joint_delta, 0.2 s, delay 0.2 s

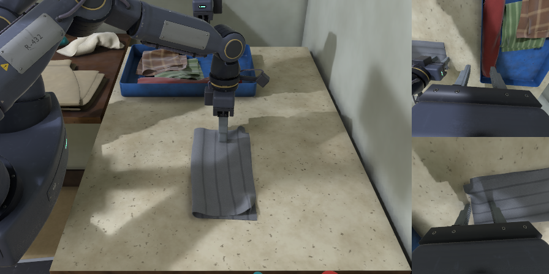R joints -53 88 -53 53 -141 -68 29, 537 123 14, -1 -6 -100, -18 -98 6, 45. L joints 8 30 -3 84 -15 61 -15, 517 317 161, 4 -9 -100, 18 98 -8, 46. Torso joints 487. Base. Camera 399 -711 611, 9 80 -59, 99 -11 0

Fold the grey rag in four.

R499504498498498500502486
